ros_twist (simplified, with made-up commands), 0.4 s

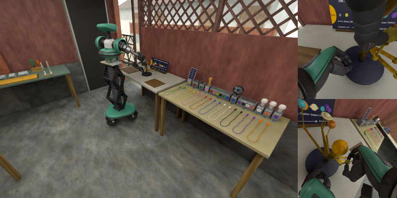R 422 -255 967, -1 0 -100, 22 -98 -1, 6, tips 17 32 107, 19 61 108, 7 44 64, -10 42 57, -22 41 52. L 454 -199 840, 14 -52 -84, -97 -26 0, 6, tips 15 -36 124, 24 -57 125, 6 -58 125, -10 -41 66, -22 -39 60. Base. Camera -1255 -1616 1659, 68 51 -53, 60 -80 -1

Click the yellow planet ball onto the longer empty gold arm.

right_twist: {linear: {x: 0.001, y: -0.003, z: 0.018}, angular: {x: 0.00, y: 0.00, z: 0.00}}
right_gripper: {position: 0.008}
right_thumb: {thumb_x: 0.000, thumb_y: 0.000, thumb_z: 0.001}
right_index: {index_x: -0.003, index_y: -0.001, index_z: 0.001}
right_middle: {middle_x: 0.000, middle_y: -0.003, middle_z: 0.023}
right_ring: {ring_x: 0.000, ring_y: -0.005, ring_z: 0.023}
right_little: {little_x: 0.002, little_y: -0.005, little_z: 0.020}
left_twist: {linear: {x: 0.000, y: 0.000, z: 0.000}, angular: {x: 0.00, y: 0.00, z: 0.00}}
left_gripper: {position: 0.012}
left_thumb: {thumb_x: 0.000, thumb_y: 0.000, thumb_z: 0.000}
left_index: {index_x: 0.000, index_y: 0.000, index_z: 0.000}
left_middle: {middle_x: 0.000, middle_y: 0.000, middle_z: 0.000}
left_ring: {ring_x: 0.000, ring_y: 0.000, ring_z: 0.000}
left_little: {little_x: 0.000, little_y: 0.000, little_z: 0.000}
cmd_vel: {linear: {x: 0.000, y: 0.000}, angular: {z: 0.000}}
